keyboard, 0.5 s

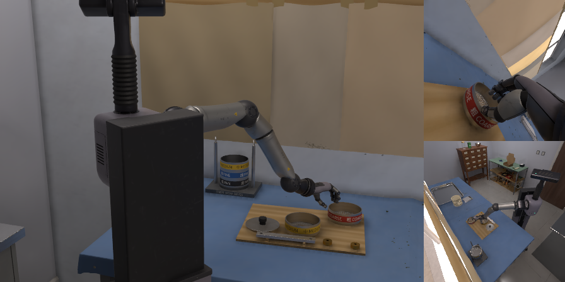R 420 722 1759, 46 87 19, 80 -50 33, 25, tips 13 21 104, 18 58 106, 4 58 105, -11 58 102. Base. Camera 800, 0 27 96, 100 0 0

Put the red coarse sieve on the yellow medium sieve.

> f36 w2 e1 x9 thumb 0 5 0 index 0 -5 0 middle 0 -5 0 ring 0 -4 0
